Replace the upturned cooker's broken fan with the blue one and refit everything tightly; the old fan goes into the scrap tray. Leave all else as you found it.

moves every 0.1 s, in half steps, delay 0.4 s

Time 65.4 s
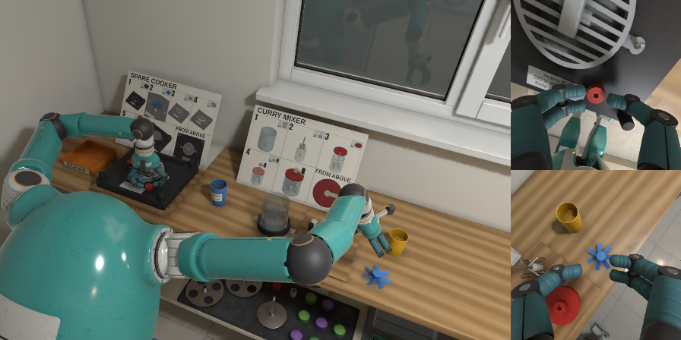C539 R601721449550585515528500404035t500474629i512526631m488526631e534655378 L423741524499600500600501496027t500523630i512479631m488479631e350693535

L470486542498590500500
L470492542500600500500
L470496542500602500500
L469498544498602500500e469498493
L468498544498604500500e473492492
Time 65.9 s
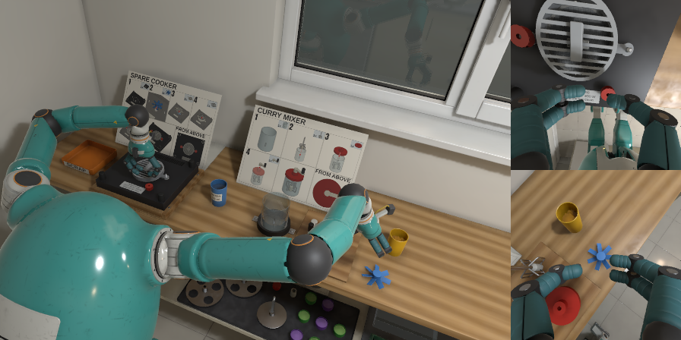C539 R601721449550585515528500404035t500474629i512526631m488526631e534655378 L419733530500600500594500466027t500523630i512479630m488479631e346689534

L468498544500606498500
L469500544500604498500
L469504544500598500500
L470500542500590500500
L470500540500568500500
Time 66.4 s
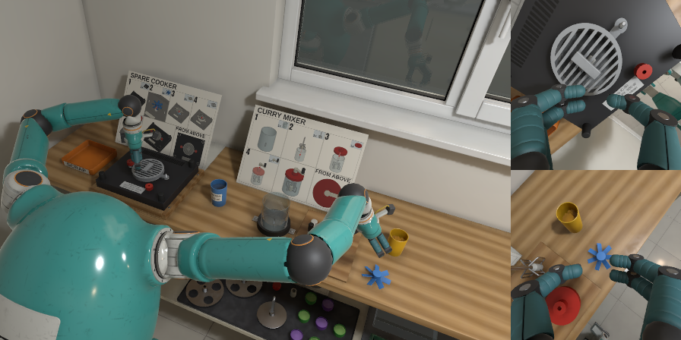C539 R601721449551585515528500404035t500474629i512526631m488526631e534656378 L410731543500600500519500402027t500523630i512479630m488479631e338689532

L476500535500544500500
L485500519500522500500
hold
L500500500
hold
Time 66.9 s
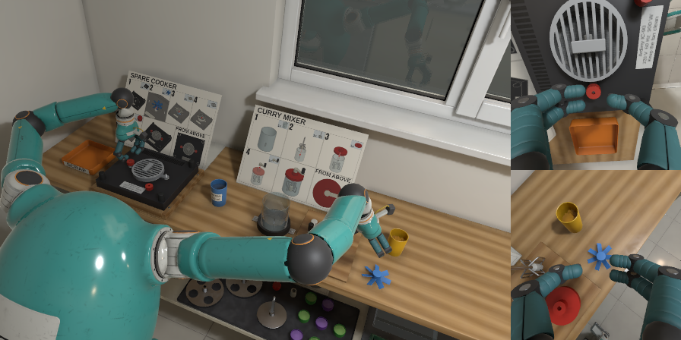C539 R601721449550585515528500404035t500474629i512526631m488526631e534655378 L401732554500600500446500416027t500523630i512479630m488479631e333689530

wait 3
L500510500500524500500
L498522500500548500500
L498530500500552500500
L498528500498544500500
L498528500498526500500
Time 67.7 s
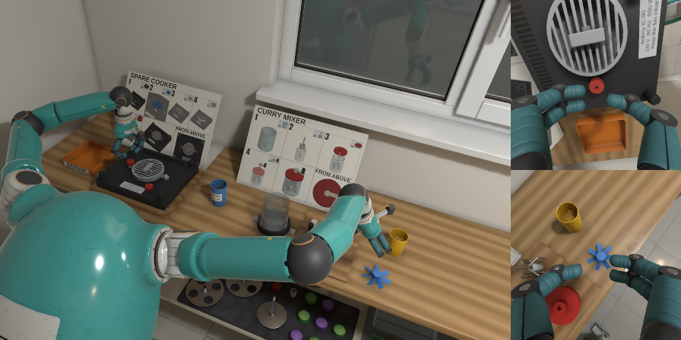C539 R601721449550585515528500404035t500474629i512526631m488526631e534655378 L400732556500600500441500420027t500523630i512479630m488479631e332689530

L500524500500510500500t500495500i500504500m500505500
L500514498i500505500
Lt500495500i500505500m500506500
L500500500t500502500i500505500m500506499
Li500505500m500506499
